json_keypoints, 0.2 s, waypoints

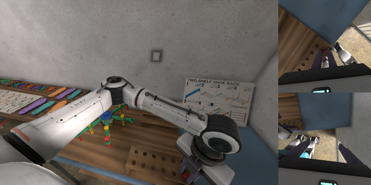R 310 -320 320, 0 0 -100, 0 -100 0, 128. L 334 -62 108, 0 0 -100, -51 -86 0, 20. Base. Camera 150 39 549, 75 37 -55, 44 -90 0
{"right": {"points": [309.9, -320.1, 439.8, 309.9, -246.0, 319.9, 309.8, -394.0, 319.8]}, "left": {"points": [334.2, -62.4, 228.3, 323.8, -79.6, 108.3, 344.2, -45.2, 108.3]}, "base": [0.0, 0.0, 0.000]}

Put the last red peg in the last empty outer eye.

{"right": {"points": [309.9, -320.2, 440.0, 309.9, -246.1, 320.1, 309.9, -394.1, 320.0]}, "left": {"points": [334.8, -63.4, 249.3, 329.3, -71.9, 129.3, 339.6, -54.7, 129.3]}}
